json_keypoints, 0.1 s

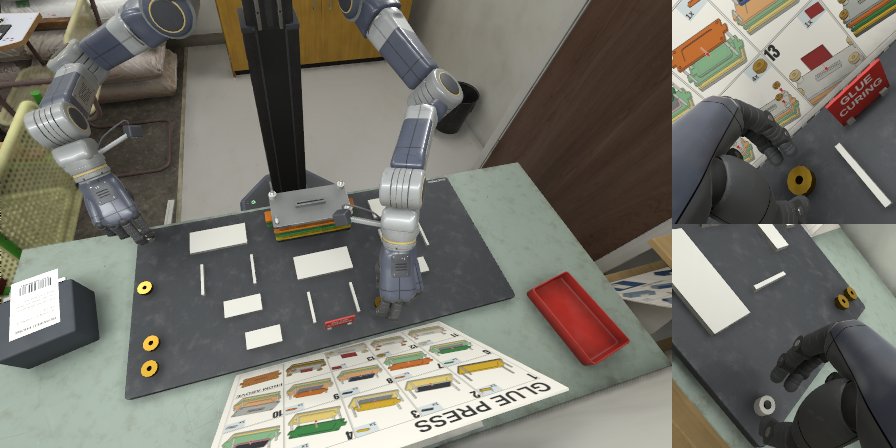R 425 -372 54, 0 0 -100, 94 34 0, 30, tips 15 24 125, 23 69 126, 6 70 126, -10 41 66, -21 39 59. L 698 94 53, 0 0 -100, -98 18 0, 35, tips 15 -22 124, 24 -72 126, 6 -72 126, -10 -40 66, -21 -39 60. Base. Camera 870 -79 654, -51 18 -84, 25 97 5
{"right": {"points": [425.3, -372.1, 174.4, 401.8, -380.3, 54.4, 449.1, -363.0, 54.5], "thumb": [14.9, 24.1, 124.8], "index": [23.4, 69.4, 125.5], "middle": [6.2, 69.5, 125.8], "ring": [-9.8, 40.6, 66.0], "little": [-21.0, 38.7, 59.5]}, "left": {"points": [698.5, 94.2, 173.2, 671.3, 98.8, 53.2, 725.4, 89.1, 53.2], "thumb": [15.2, -21.8, 124.5], "index": [23.6, -71.7, 125.8], "middle": [6.5, -72.0, 125.6], "ring": [-9.8, -40.3, 66.0], "little": [-21.1, -38.7, 60.0]}, "base": [0.0, 0.0, 0.000]}

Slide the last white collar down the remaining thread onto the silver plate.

{"right": {"points": [425.6, -374.4, 172.6, 401.8, -382.9, 52.5, 449.5, -365.9, 52.6], "thumb": [14.8, 24.0, 124.8], "index": [23.4, 69.3, 125.6], "middle": [6.2, 70.1, 125.8], "little": [-20.6, 38.7, 59.6]}, "left": {"points": [698.4, 94.5, 172.9, 671.1, 99.1, 53.0, 725.4, 89.4, 52.9], "thumb": [15.4, -22.3, 124.4], "ring": [-9.9, -40.2, 66.0], "little": [-20.8, -38.7, 60.0]}}
